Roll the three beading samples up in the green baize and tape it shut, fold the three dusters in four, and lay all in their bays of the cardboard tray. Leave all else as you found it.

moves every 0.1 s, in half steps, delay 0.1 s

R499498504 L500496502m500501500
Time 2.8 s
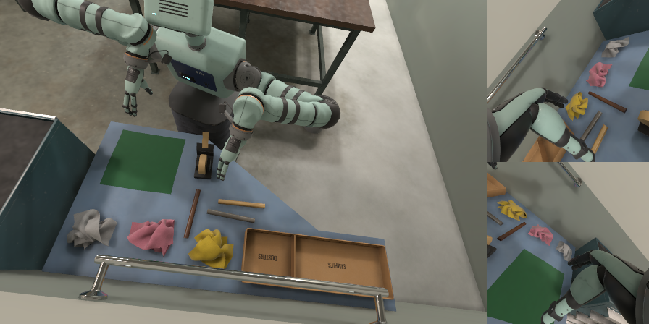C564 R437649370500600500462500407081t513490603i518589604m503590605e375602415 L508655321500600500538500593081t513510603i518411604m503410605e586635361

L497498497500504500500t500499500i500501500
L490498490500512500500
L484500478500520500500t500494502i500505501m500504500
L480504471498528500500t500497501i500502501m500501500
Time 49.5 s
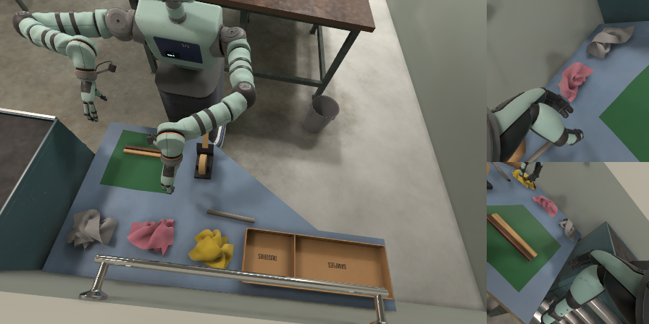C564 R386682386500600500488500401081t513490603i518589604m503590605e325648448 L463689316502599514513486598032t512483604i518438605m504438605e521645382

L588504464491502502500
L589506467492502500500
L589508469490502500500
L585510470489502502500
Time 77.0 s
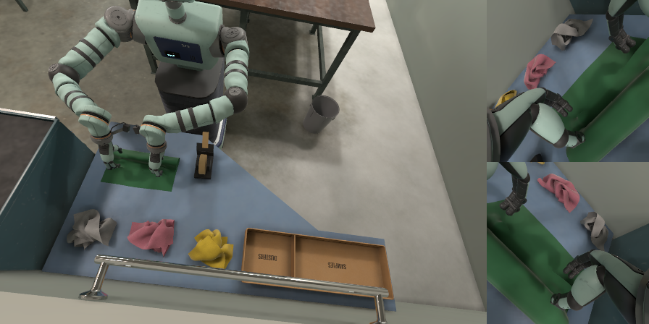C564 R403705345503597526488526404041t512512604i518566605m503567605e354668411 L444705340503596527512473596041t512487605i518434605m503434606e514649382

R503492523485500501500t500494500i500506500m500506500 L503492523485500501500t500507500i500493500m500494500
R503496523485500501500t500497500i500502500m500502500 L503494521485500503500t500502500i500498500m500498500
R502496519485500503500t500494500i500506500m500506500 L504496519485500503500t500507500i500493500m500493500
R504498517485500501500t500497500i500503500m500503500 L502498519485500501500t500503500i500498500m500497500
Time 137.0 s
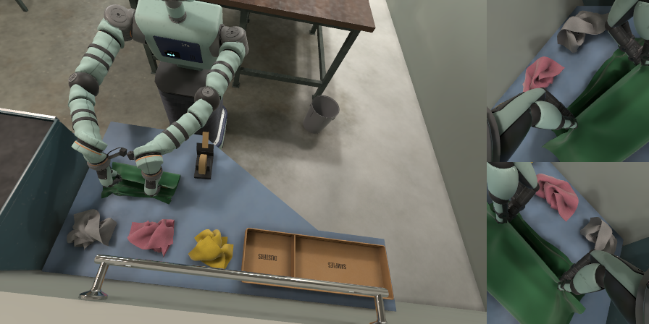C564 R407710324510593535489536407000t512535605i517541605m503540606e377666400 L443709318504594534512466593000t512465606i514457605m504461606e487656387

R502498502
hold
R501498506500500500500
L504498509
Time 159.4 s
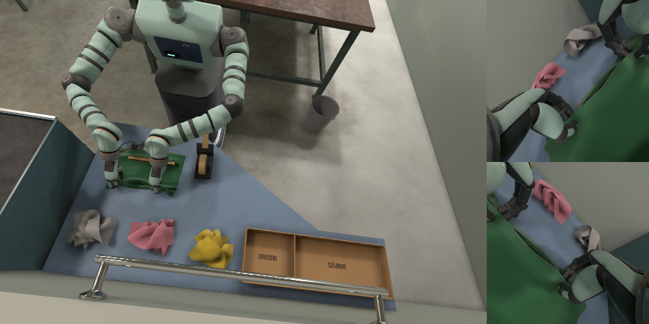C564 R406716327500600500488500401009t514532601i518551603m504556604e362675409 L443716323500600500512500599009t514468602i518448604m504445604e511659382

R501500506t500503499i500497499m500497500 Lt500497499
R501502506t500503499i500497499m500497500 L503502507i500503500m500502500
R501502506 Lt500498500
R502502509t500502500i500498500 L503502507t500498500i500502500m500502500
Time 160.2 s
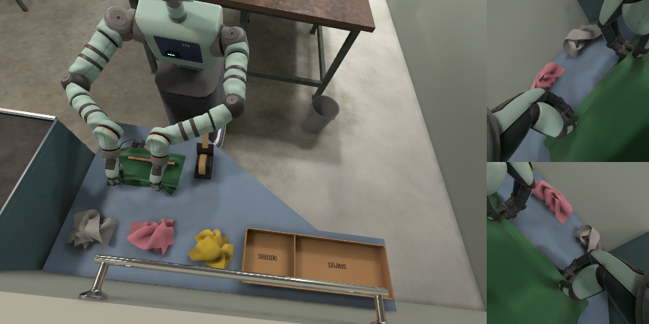C564 R406716328500600499488499401001t514536601i518548603m504551604e361676410 L443716325500600500512500599000t514464601i518452604m504451603e512659382

hold
Rm500499500 Li500504499
Ri499496499 Lt500495499m500501500
Rm500499500 Li500505499
Rt500504499
Ri500495499m500499500 Lt501495498i500506498m500502500
Rt501505499 Lt501494498
Rt501505498m500498500
Rt501506498i500494498
hold
R500502502501500496500 L502502502502500502500
R499498504502500492500 L502498502502500509500
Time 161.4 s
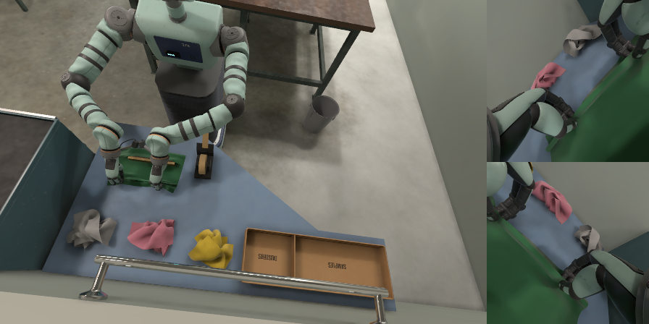C564 R406716328500600499488499401000t514536602i518548604m504548604e361676410 L443716325500600500512500599000t514464602i518452604m504453604e512659382

R499490504500500492500 L501490504502500509500
R501482506 L501482504499500504500
R504476511m500498500 L501476506498500502500i499507498
R503472515498500500500 L500472508498500502500
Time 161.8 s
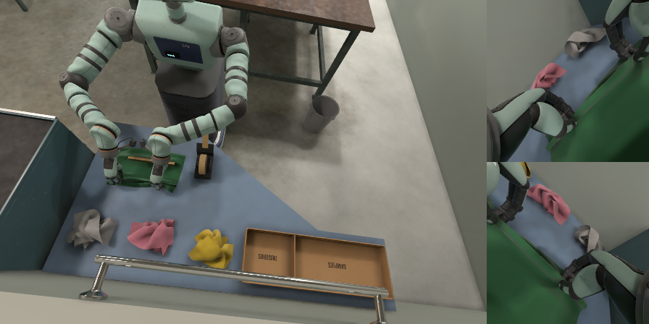C564 R406715329505600499488500401000t514536602i518548604m504548604e359676411 L443715325495600500512500599000t514464602i518452604m504453604e515659382

R503470515496500499500 L501470513m500502500
R502468517t500507497i499493498 L503468515498500500500t500493498
R502468519498500502500 L502468519496500499500
R503468521 L503470523t501492497m500502499
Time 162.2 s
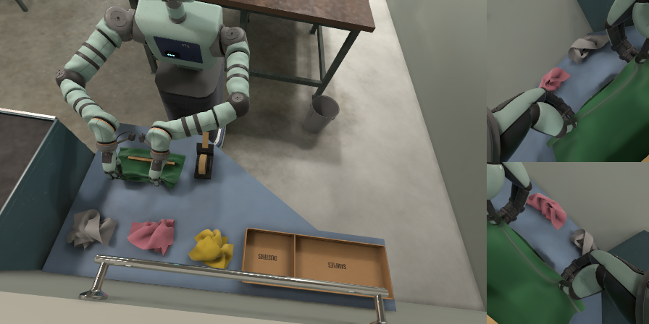C564 R406709332505600497488498401000t514536602i518548604m504547604e356674412 L443709327495600499512502599000t513464603i517452605m504454604e517656382

R503470523498500500500 L505472524498500502500i500508497
R503474523498500500500 L505472526498500502500
R505476526498500502500 L504474528498500500500
R506476530 L504478530498500500500
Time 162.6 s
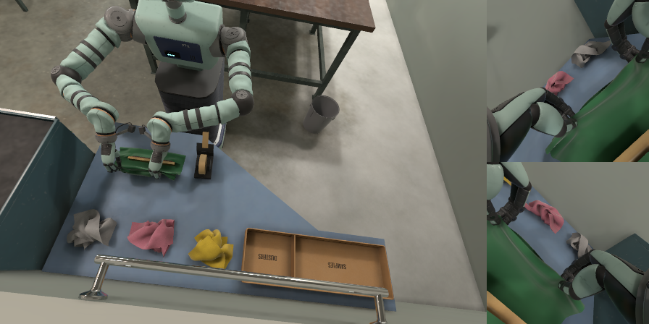C564 R407703336505600495488496401000t513536602i517547604m504547604e353671413 L444703332494600496512505599000t514464603i518452605m504454604e520652382

R503478531498500500500 L503482531
R504484530 L503484531498500500500
R505488532498500500500 L503488531
R505490534498500502500 L505490532498500502500
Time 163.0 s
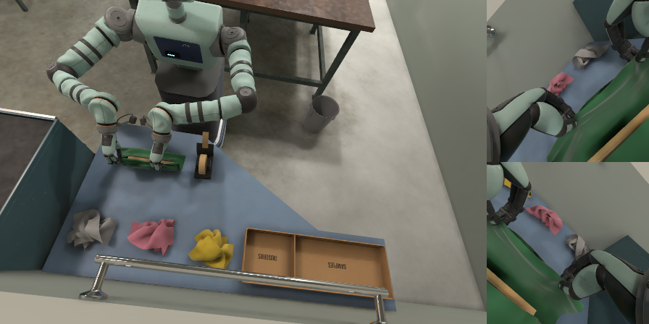C564 R408699343504600493488494401000t513536602i517547604m504547604e350670415 L445699338494600494512507599000t514464603i518452605m504454604e523650382

R505492534498500502500 L507492532e508490502
R505494534 L505494534498500500500
R503496531498500500500 L503494531498500500500
R503496523 L503496525498500500500
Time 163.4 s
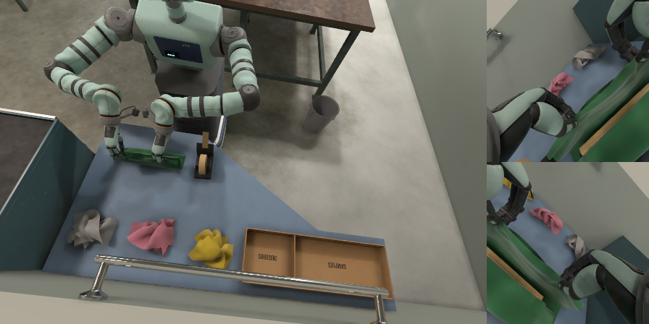C564 R408697350504600491488491401000t513536602i517547604m504547604e347669417 L446697345494599492512509599000t514464603i518452605m504454604e525647383

R503496515 L503496515
R503498507500500500500
L501498504
hold
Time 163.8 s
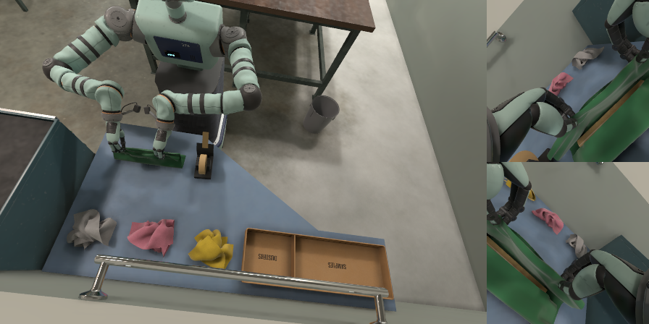C564 R409697353504599490488490401000t513536602i517547604m504547604e346669418 L446697348494599491512510599000t514464603i518452605m504454604e526647383

R502496502
hold
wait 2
R502498509496500501500 L502500509496500501500
R504502519494500501500 L502502517494500501500
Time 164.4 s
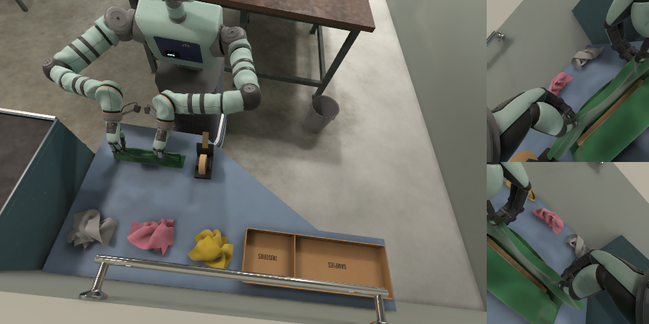C564 R409697353504599489488490401000t513536602i517547604m504547604e346669418 L446697349494599491512510599000t514464603i518452605m504454604e526647383

R505504526491500502500 L503504523491500502500
R504506530489500502500 L504506530489500502500
R504510530487500501500 L503510531487500501500
R504512528489502502500 L504512530487500501500
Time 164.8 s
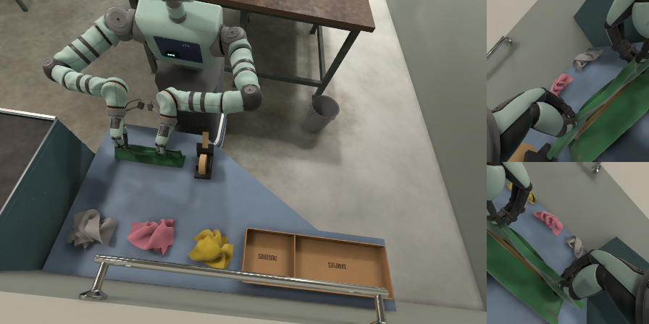C564 R410699358503598482488482402000t513536602i517547604m504547604e344671421 L447699354493598483512518598000t514464603i518452605m504454604e527648383

R504514528489502502500 L504514528489500502500
R506518528489500502500 L504518528491500502500
R505520526489500502500 L503520525490500500500
R503520523489500502500 L503520523490500500500
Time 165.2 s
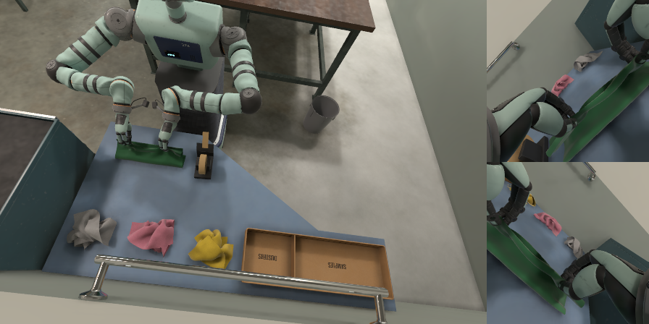C564 R411703364502596473488474404000t513536602i517547604m504547604e343676424 L447703359491596475511526596000t514464603i518452605m504454604e527651383

R503518521491500502500 L503520521492500500500
R504518519492500500500 L504518519491500502500
R503518515492500500500 L502516517489500502500
R503516515491500502500 L503516515492500500500
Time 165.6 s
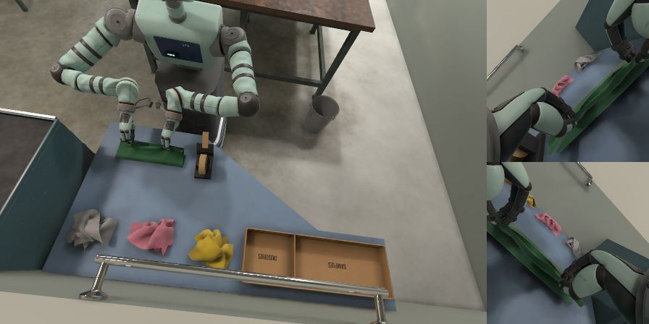C564 R411708368501594467488467406000t513536602i517547604m504547604e342681427 L448708363491594468511533594000t514464603i518452605m504454604e526656383

R503514515491500502500e498510508 L501516513494500501500
R503514513494500501500 L501514513494500501500
R502512511496500501500 L502512511494500501500
R502510509496500501500 L502510511494500501500e496508501
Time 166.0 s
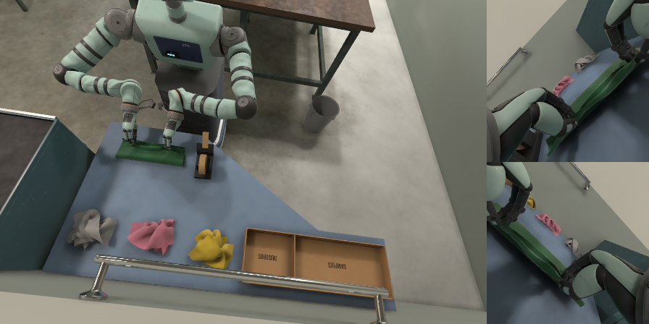C564 R411712370500592462488462408000t513536602i517547604m504547604e342684430 L448712365490592463511538592000t514464603i518452605m504454604e524661383

R503506507496500499500 L502506509
R501504504496500499500 L501504506498500500500
R501502504
R502498502
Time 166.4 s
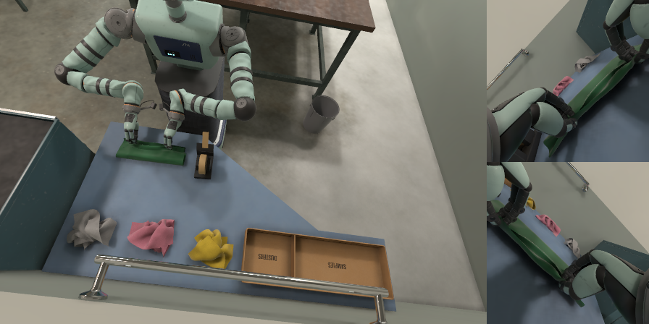C564 R411714371500591459488459409000t513536602i517547604m504547604e342686431 L448714366490591460511541591000t514464603i518452605m504454604e523663384

hold
hold
R500498500508500500500 L502500500506500499500
R500502498515500499500 L502502498513500499500
R500500498515500499500 L500500498515500499500
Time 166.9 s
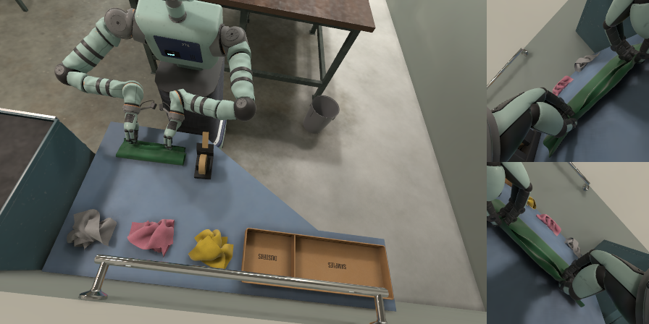C564 R411714371500592461488461408000t513536602i517547604m504547604e342685431 L448714366490592462511539591000t514464603i518452605m504454604e524663384

R502498500513500499500 L500498502515500499500
R502496502509500498500t501504499i500496499 L501496504t500496499i500506498m500501500
R501494504504500499500t500496501i500501500m500503500 L502494502504500499500t499504501i500501500m500497501
R501494504504500501500t500491502i500505501m500505501 L502494502506500499500t499509502i500496501m500494501
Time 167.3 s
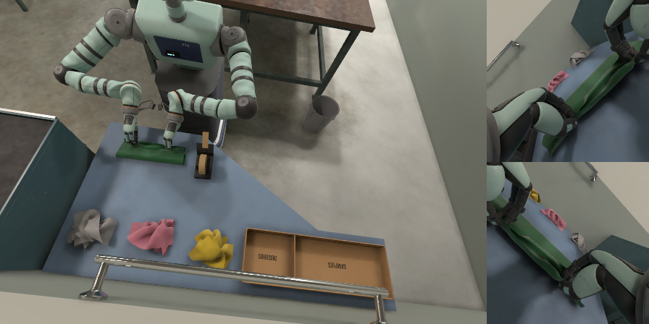C564 R411715371502595470488470405000t513536602i517547605m504547604e342684430 L448715366491595471512530595000t514464603i518452605m504454604e525661383

R502492502506500499500t500491502 L502492502i500497501m500495501
R502490500506500499500t500490502i500507501m500506501 L502490502504500501500t500510501i500493500m500493500
R500486500506500499500t500496500i500503500m500502500 L500486500508500500500t500504500i500498500m500498500
R500482498506500499500t500494500i500505500m500505500 L500484500508500500500t500506500i500494500m500494500
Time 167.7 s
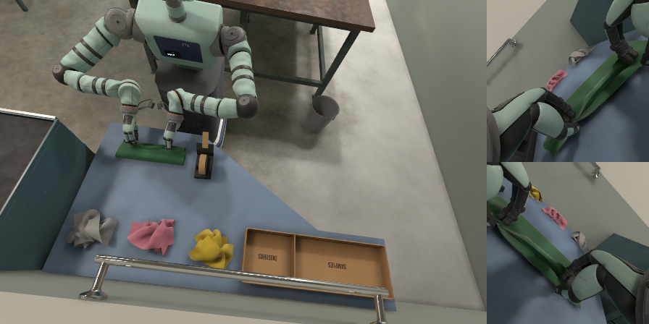C564 R411714371502597474488474404013t513527605i517552606m504552605e342683429 L448714366491596474512526596012t513473604i518448606m504448605e525659383

R500480498508500500500t500499500i500501500m500501500 L500482498508500500500t500502500i500498500m500498500
R501480496511500498500t500495500i500504500m500505500 L501478494511500498500t500505500i500495500m500495500
R500476492513500499500t500498500i500502500m500502500 L500476492513500497500t500502500i500498500m500498500
R501472488515500499500t500496500i500504500m500504500 L498472489515500499500t500504500i500496500m500496500e502472498
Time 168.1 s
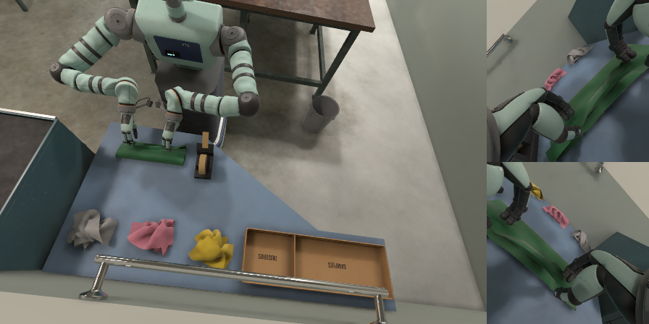C564 R411710370503598481488481403021t513523605i517556606m504556605e343680427 L448710366492598482512519597021t513477604i518444605m504443605e526655383

R501470488515500499500t500498500i500502500m500502500 L499470487515500499500i500498500m500498500
R498474489511500498500t500497500i500503500m500503500 L501474488511500498500t500503500i500498500m500498500
R500478492507500497500 L500480492506500499500
R500488498i500501500 L500488498i500499500
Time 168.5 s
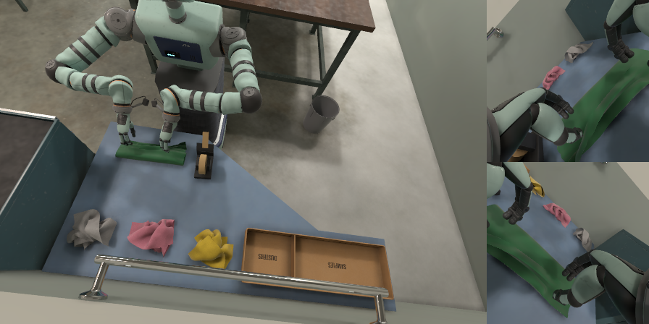C564 R411705368504599491488491401028t513519605i517560606m504560605e343674423 L448705363494599492512509599028t513481604i518440605m503440605e527650383

R500494500
hold
hold
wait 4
R503498497508500502500t500499500i500501500m500501500 L501498496508500500500t500502500i500499500m500498500
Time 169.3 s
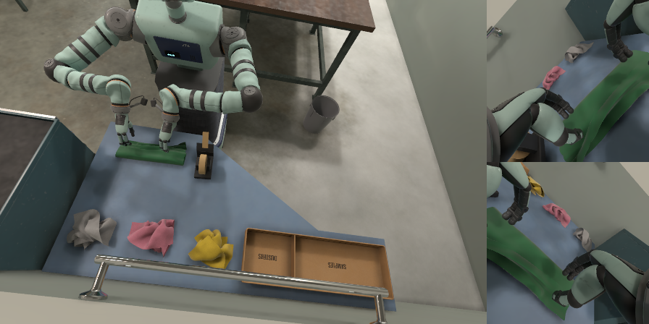C564 R411704367505600492488493401030t513518605i517561606m504561605e343673423 L448704362494600493512508599030t512482604i518439606m503440605e527649383

R502498490516500502500t500497500i500502500m500502500 L500498490515500497500t500503500i500497500m500497500
R503500484523500499500t500496500i500504500m500504500 L501498486521500497500t500504500i500496500m500496500
R504500482527498498500t500498500i500502500m500502500 L502500484528500496500t500502500i500498500m500498500
R503500486527498498500t500495500i500505500m500504500 L503502486530500494500t500505500i500496500m500496500
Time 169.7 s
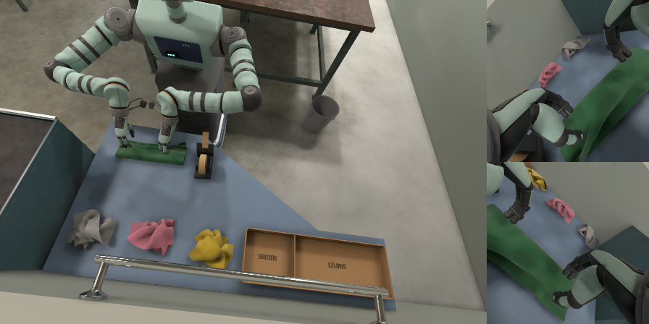C564 R411704365504600503488504401034t513516605i518563606m504563605e346671420 L448704361496600504512497599035t512484604i518437606m503437605e527648383

R502500490527500498500t500498500i500502500m500502500 L502500490528500496500t500502500i500498500m500498500
R504502493527500498500t500494500i500506500m500506500 L500500492528500496500t500506500i500494500m500495500
R503504497527500498500t500498500i500502500m500502500 L501504496528500496500t500502500i500498500m500498500
R500506500523500497500t500494500i500506500m500506500 L502508500523500497500t501506500i500494500m500494500
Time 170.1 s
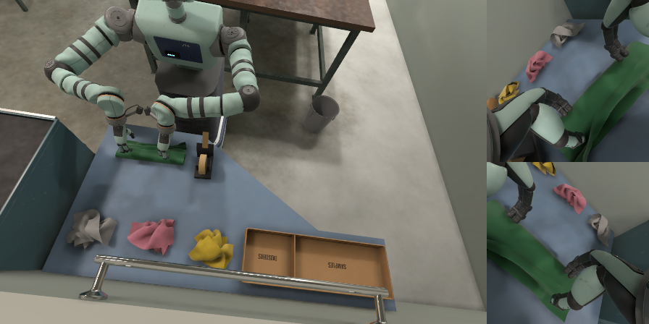C564 R412705363506597525489526404042t512512605i518567606m504567605e350668415 L448705358500596526511474596042t512488604i518433606m503433605e524648383

R502508502519500498500t500498500i500502500m500502500 L502508502519500498500t501502500i500498500m500498500
R501506506516500500500t500494500i500505500m500505500 L501506506515500499500t500506500i500495500m500494500
R500504510513500499500 L502504511513500499500t500504500m500496500
R503502515506500499500 L503502515
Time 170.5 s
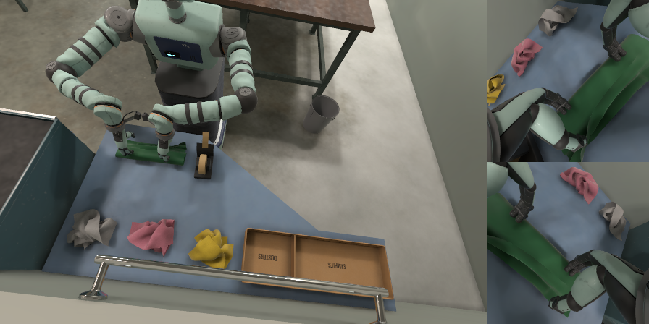C564 R412707363508591541489541410051t512508605i518572606m504572605e352667413 L448707359502591541511459591051t513493604i518429606m503428605e522650382

R503498521 L504500519
R503496525 L503498523500500500500
R503498525 L502496527
R505500526 L505498526
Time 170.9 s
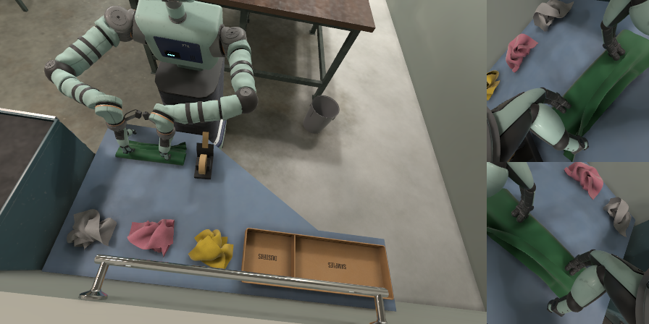C564 R412708367508590543489544411057t512504605i518574606m504574605e351667414 L448708363502590544511456589057t513495604i518426606m503425605e523650383

R503500523 L505500524
R503504521 L503504521
R503506521 L501508521
R503508521 L503508521
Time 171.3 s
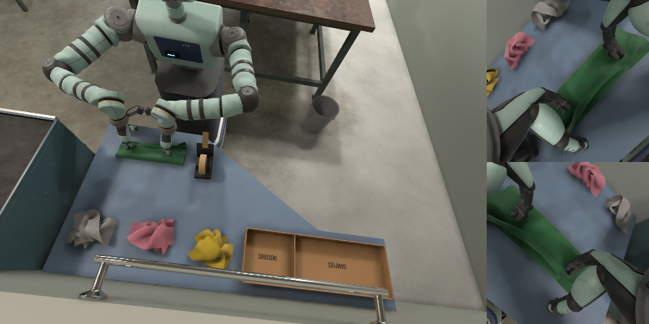C564 R413709372508590543489544411057t512504605i518574606m504574605e349667415 L449709368502590544511456589057t513496604i518426606m503425605e524649383

R503508521 L503510521i500499500
R502506519 L503512523
R501506521m500501500 L503510523
R503504523 L505506524
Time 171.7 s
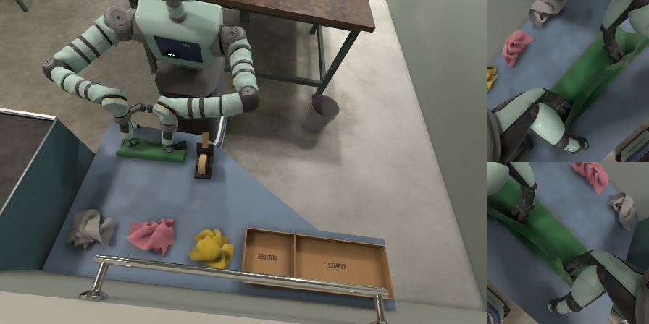C564 R413711377508590543489543410057t512504605i518574606m504574605e348668417 L449711372502590543511457590056t513496604i518426606m503427605e525650383

R503502523 L505506524m500496501
R505498524m499501500 L505504524m500495501
R505496526 L505502526
R504496528 L504500528m500496500
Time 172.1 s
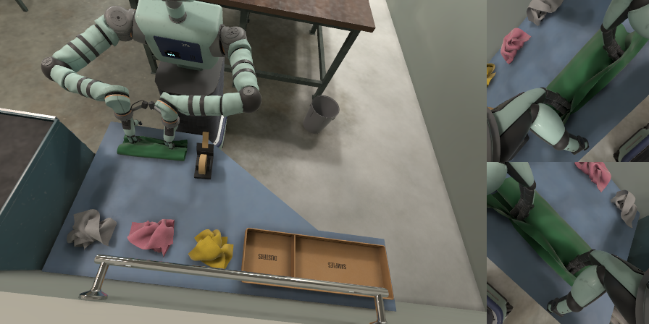C564 R414712382508590543489543411058t512504605i518574606m504575605e346667418 L450712377502590543511457590057t513496604i518425606m503427606e526649383

R504496528 L504496530
R503496523m501500500 L505496526m500499500
R503496515 L502498517m500501500
R502496509 Lm500502500
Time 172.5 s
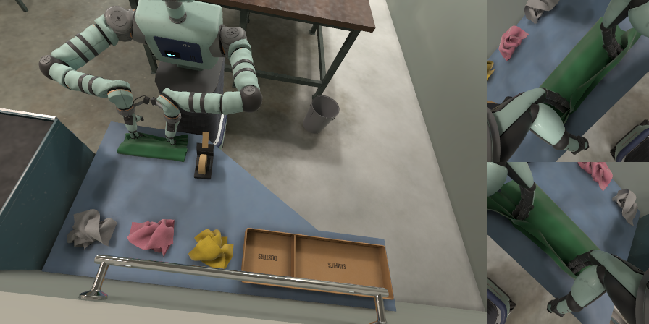C564 R415712387508590543489543411058t512504605i518574606m503575605e345666419 L451712383502590544511456589059t513496604i518425606m503423606e527649383

L502498502
hold
hold
R500492500 L502490502
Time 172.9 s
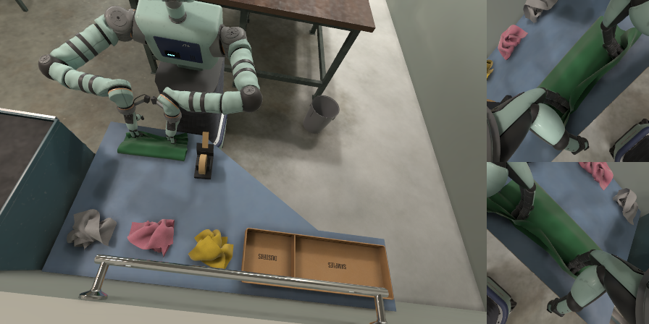C564 R415712388508590543489544411058t512504605i518574606m504575605e345666419 L451712383502590544511456589058t513496604i518425606m503425606e527648383

R500486500500500498500 L500484502
R502482500 L500482500
R502482502 L502482500
R501486504500502500500 L501486504
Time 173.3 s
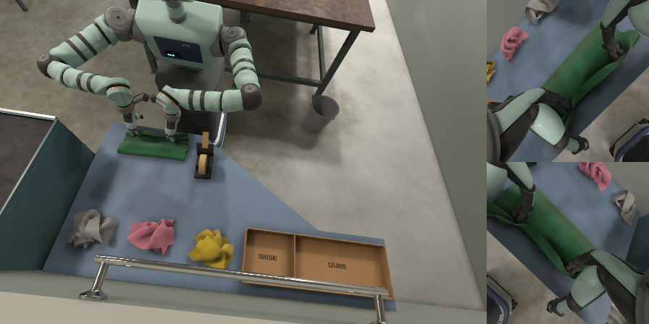C564 R415709388509590543490544411058t512504605i518574606m504575605e344665419 L451709383502590544511456589058t513496604i518425606m503425606e527647383

R502490509 L502490511
R502492517e499506504 L502492517
R503494523e497506503 L503494521
R503496521 L503496521
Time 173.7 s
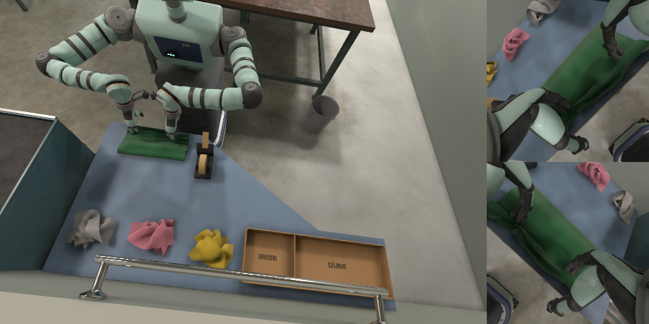C564 R415708390509590543489544411058t512504605i518574606m504575605e344664419 L451707386502590544511456589058t513496604i518425606m503425606e527645383

R502500517 L504500519
R503504515 L503504515
R503508515 L501508515
R502510509 L500510510
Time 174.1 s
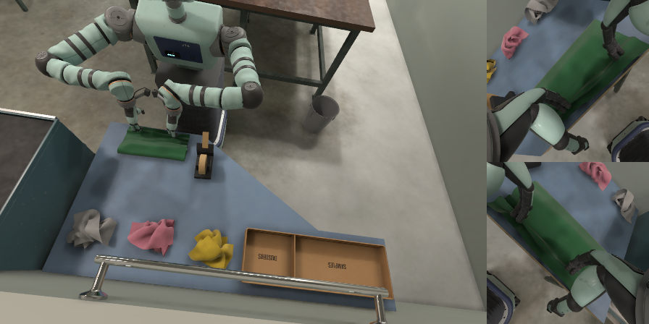C564 R415709394509590543489544411058t512504605i518574606m504575605e343664420 L452709389502590544511456589058t513496604i518425606m503425606e527645383

R501510504 L501510504
R500510500 L502510498
R500508498 L500510498
R500506498 L500506498500500502500
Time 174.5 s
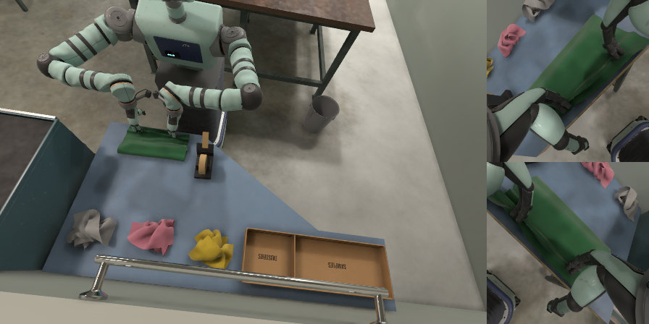C564 R415712394509590543489544411058t512504605i518574606m504575605e343666420 L452711390502590544511456589058t513496604i518425606m503425606e527647383

R500502498 L500502498
hold
Ri500502500
Rm499501500
R502500500i500503499
L502498500
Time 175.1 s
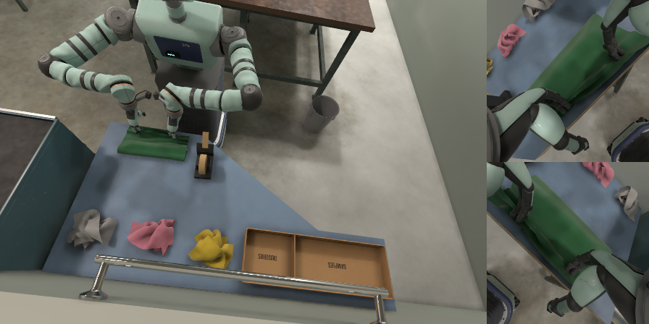C564 R415712393509590543489544411057t512504605i518573606m503574605e343667420 L452712389501590544511457589057t513496604i518426606m504426605e527648383

R504494499498500500500i500504499 L506494499m500498499
R509486498497500497500t500499500i500505500m500503501 L511488498500498502500t500501500i499499499m500497499
R512480492497500497500i500502500 L512480492497498503500i500499500
R511476486495502497500t500498500 L511476486495498505500t500502500i500498500m500499500
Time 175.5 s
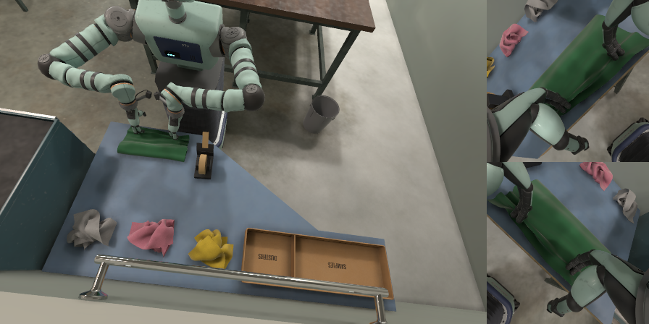C564 R416711392510590542490543410060t512504605i518577605m503576606e344666420 L453711388500590543511457590059t513496604i518425605m504424605e528647384

R507476479488502499500 L507478479489498504500
R500478471484500500500m500501500 L500480471485500503500t500502500i500498500m500499501
R496482462481500502500 L497480460481500502500i500499500
R494484454481500502500t500498500i500502501m500502500e507514497 L494482454479500501500t500502500i500498500m500498500
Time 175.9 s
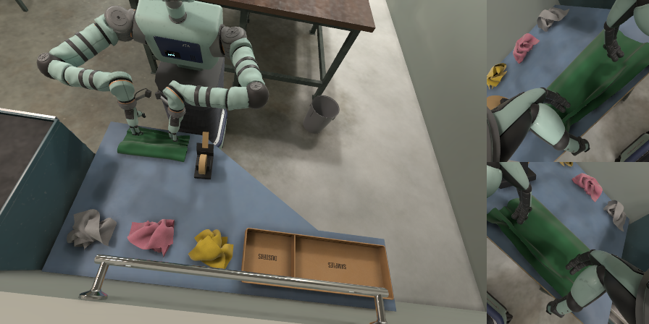C564 R417707386511594533489534407062t512502605i518577605m503577606e344664419 L454707382497594535511466593062t513498604i518423605m504423605e531645384

R495484450479500501500 L495486450479500501500i500499500m500499500
R495490450479500501500t500498500i500502500m500502499 L495490450481500504500t500502500i500498500m500498500
R496496452479500501500 L496494452481500504500i500499500m500499500
R496500454481500504500t501498500m500502500 L496500454481500502500t500502500i500498500m500499500
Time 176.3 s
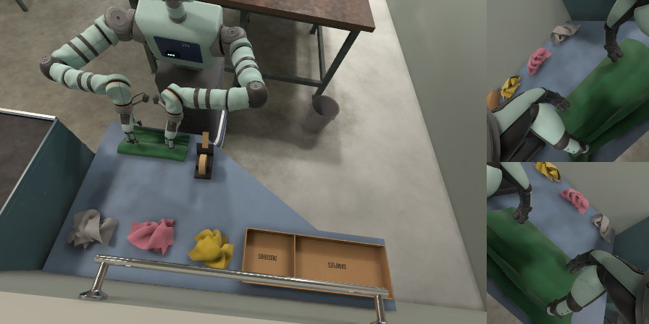C564 R416705374510598519489520403066t512500605i518579605m503579605e346667418 L452704370496598520512480597066t513500604i518421605m503421605e531645384

R495504456481500504500i500501500 L495506456481500502500i500499500m500499500
R495510458481500502500i500501500 L495510458481500502500i500499500m500499500
R497514469484500500500t500499500 L497514469483500502500t500501500m500499500
R498516481485500501500 L499516479485500503500
